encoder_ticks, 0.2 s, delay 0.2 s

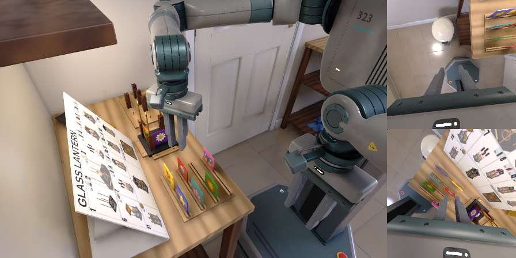R joints 81 38 -83 112 83 -94 36, 558 -165 175, 0 0 -100, 61 -80 0, 22. L joints 88 38 -94 138 85 -88 104, 407 141 178, 0 0 -100, 6 -100 0, 46. Torso joints 755. Base. Camera 719 265 630, -33 -67 -66, -90 45 -1
2964,2481,1108,3320,2997,981,2454,22,3048,2479,978,3614,3014,1048,3227,46,755,0,0,2048

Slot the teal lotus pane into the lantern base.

2960,2436,1091,3319,2984,990,2267,22,3049,2479,978,3614,3014,1048,3226,46,755,0,0,2048
